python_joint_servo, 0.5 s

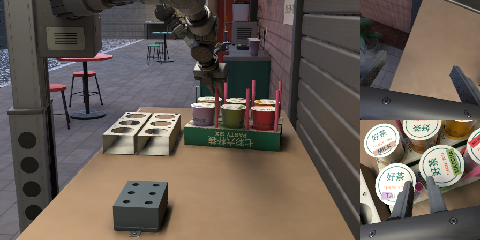R joints 98 39 -124 114 -22 -12 -83, 542 -129 200, 33 54 -77, 86 -51 0, 22. L joints 114 76 -113 121 -57 -18 -55, 534 450 307, 61 -5 -79, -9 -100 -1, 104. Torso joints 783. Base. Camera 252 -1611 469, 10 97 -24, 99 -11 0
right.servo_j([1.717, 0.673, -2.161, 1.987, -0.386, -0.211, -1.450])
right.gripper.move(0.022)
left.servo_j([1.994, 1.325, -1.976, 2.107, -0.999, -0.322, -0.960])
left.gripper.move(0.104)
torso.move(0.783)
base.move(0.000, 0.000, 0.000)

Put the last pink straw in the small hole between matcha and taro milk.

right.servo_j([1.767, 0.688, -2.147, 2.015, -0.426, -0.193, -1.409])
right.gripper.move(0.026)
left.servo_j([1.994, 1.327, -1.976, 2.108, -0.999, -0.322, -0.961])
